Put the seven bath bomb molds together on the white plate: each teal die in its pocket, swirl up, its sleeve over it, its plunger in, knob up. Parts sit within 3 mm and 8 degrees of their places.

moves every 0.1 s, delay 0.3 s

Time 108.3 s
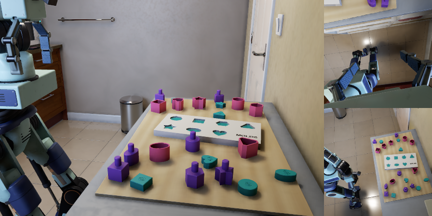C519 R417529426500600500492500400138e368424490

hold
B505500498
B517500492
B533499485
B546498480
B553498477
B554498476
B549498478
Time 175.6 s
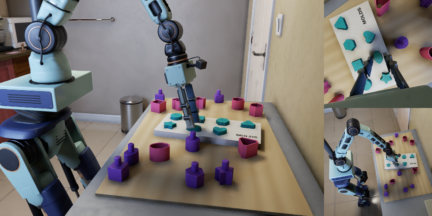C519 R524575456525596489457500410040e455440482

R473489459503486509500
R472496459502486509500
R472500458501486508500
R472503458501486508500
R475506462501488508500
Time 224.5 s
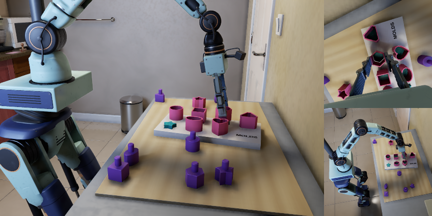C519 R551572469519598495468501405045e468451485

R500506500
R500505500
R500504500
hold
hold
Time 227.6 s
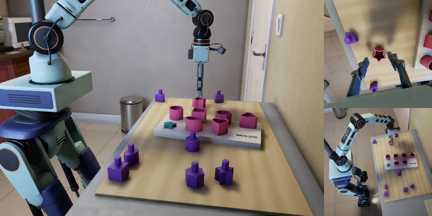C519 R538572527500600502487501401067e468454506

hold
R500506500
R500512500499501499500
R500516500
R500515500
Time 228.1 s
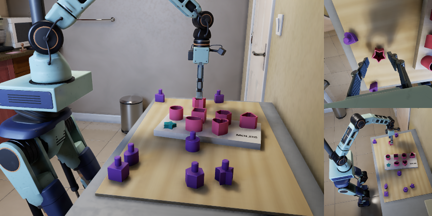C519 R538573526500600502487502401067e468454506

R500512499
R500507500
hold
hold
R500500500
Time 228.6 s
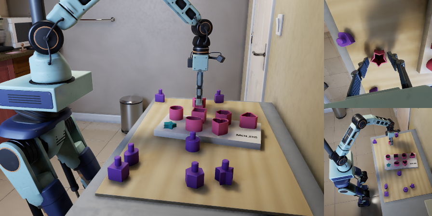C519 R538580526501600501486501401067e470457508

hold
R500500500500500500460
R500500500500500500460
R500500500500500500460
R500500500500500500460
R500500500500500500490
R500500499500500500490
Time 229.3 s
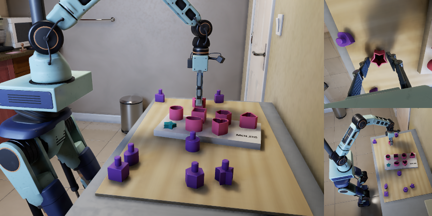C519 R538580527501600501486501401050e470457508

R500499499500500500490
R500493500
R499486499
R497474494500501500500
R493466486500502501500
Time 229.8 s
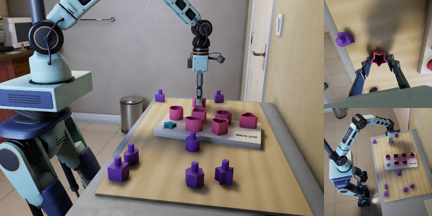C519 R538580526501600501486501401049e470457508

R487465475500503501500
R482470465500504500500
R479478457500504500500
R477487454500503501500
R476493452500503501500
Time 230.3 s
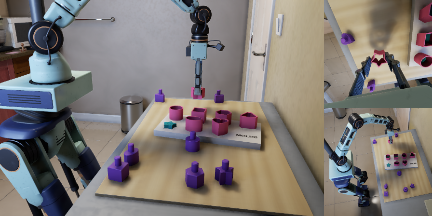C519 R534565518501600501482501402049e460445501

R476496452499504501500
R476499453499504501500
R476501452499504501500
R475502452500504500500
R475505453500503500500
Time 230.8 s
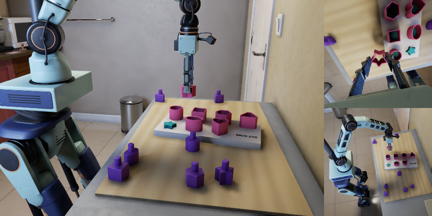C519 R522559495501600501476501403049e451438492

R478511458499503501500
R482516463499503501500
R489519477
R494518489
R499513497
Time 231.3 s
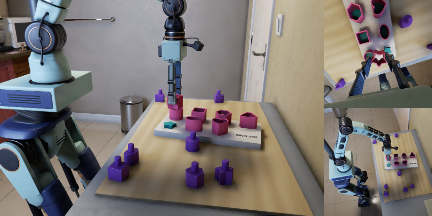C519 R508563468500600501469501405049e445434482

R500507500
R500503500
hold
hold
R500503501500501499500
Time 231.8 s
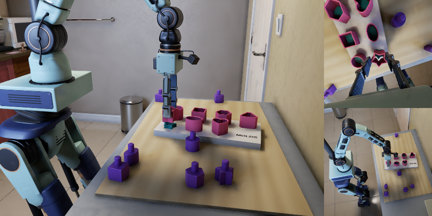C519 R506570463500600500469500405049e449436480

R500505501
R500505500499500499500
R500505500
R500505500
R500505500
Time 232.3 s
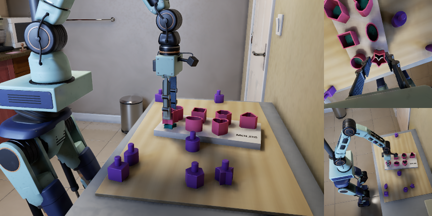C519 R506572464501600500468500405049e449436480

R500505500e504503503
R500506500
R500505500
R500504500
R500502500
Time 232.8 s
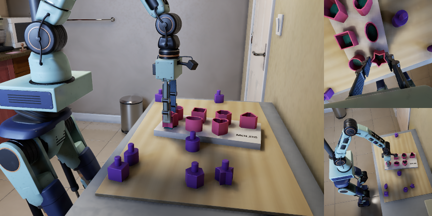C519 R506575464502600500468500405049e451438481

hold
hold
R500501500500500500511
hold
hold
hold
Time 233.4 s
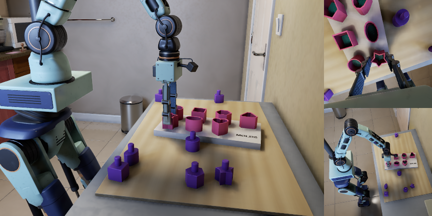C519 R506575464501600500468500405050e452438481

R500496500
R500490500
R499481498500501500500
R496474493
R491474482500502500500
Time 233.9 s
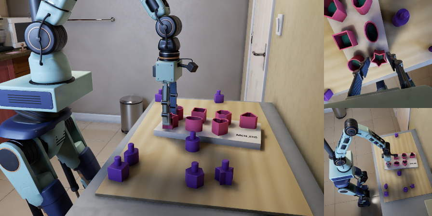C519 R506575464502600500468500405061e451437481

R485479467500503500500
R479486456501504500471
R476492451501504501500
R476497450500505501500
R476499450499505501500
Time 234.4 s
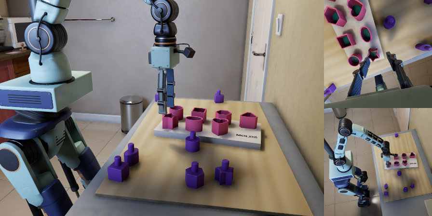C519 R501563453502600499465500406061e440432478

R475500450499505501500
R475500449500505500500
R476500449500504500500
R477500450499504501500
R477502451499505501500
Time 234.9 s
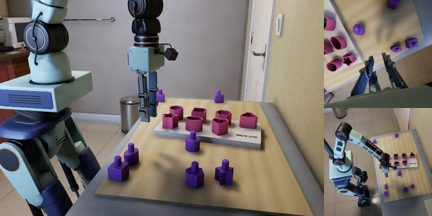C519 R488561426501600500456500410032e438433468

R478506454499504500500
R482510464499503500500
R488514478
R495513490
R499509497
